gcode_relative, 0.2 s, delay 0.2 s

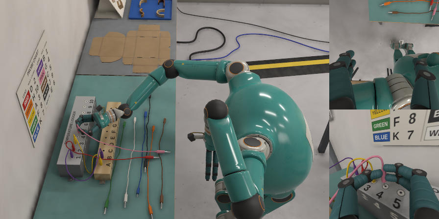R 784 -35 141, 86 52 -1, 52 -86 0, 2, tips 0 -12 129, 12 6 131, -12 9 131. L 224 291 350, 0 0 -100, 0 -100 0, 126, tips 0 75 145, 12 -74 147, -12 -74 147. Base. Camera 348 1209 1449, 3 -73 -69, -100 -4 0

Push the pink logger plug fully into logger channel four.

T1 G91 G1 X0.3 Y-0.1 Z-0.6 A0.0 B0.0 C0.0 S0.3
